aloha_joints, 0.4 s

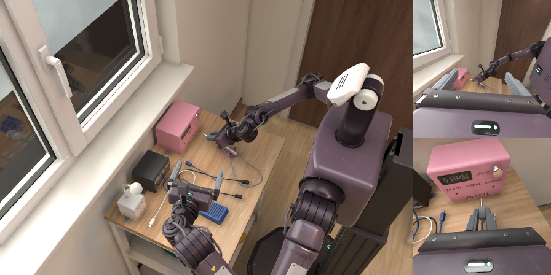R joints 43 48 -66 116 -32 -73 -71, 547 -147 69, 76 -11 -64, -14 -99 0, 15. L joints 3 61 35 118 -69 51 -116, 405 231 401, 20 -97 -11, -98 -20 -3, 110. Torso joints 651. Base. Camera 107 792 1309, 28 -57 -77, -90 -43 -1
[0.055, 1.064, 0.607, 2.055, -1.210, 0.892, -2.032, 1.00, 0.757, 0.832, -1.157, 2.028, -0.566, -1.269, -1.237, 0.13, 0.651, 0.000, 0.000, 0.000]

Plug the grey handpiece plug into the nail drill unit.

[0.053, 1.065, 0.607, 2.052, -1.211, 0.893, -2.035, 1.00, 0.867, 1.023, -1.306, 1.981, -0.368, -0.952, -1.400, 0.00, 0.651, 0.000, 0.000, 0.000]
